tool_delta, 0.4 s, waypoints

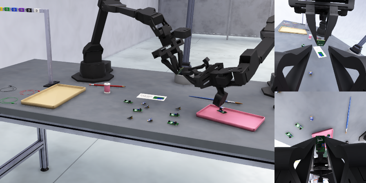R 159 261 1099, 44 89 -14, 66 -21 72, 19. L 192 262 1066, -69 14 71, 68 -20 70, 36. Camera 413, 1 30 95, 100 -2 0

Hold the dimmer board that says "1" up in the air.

R500500500500499500490 L498500501
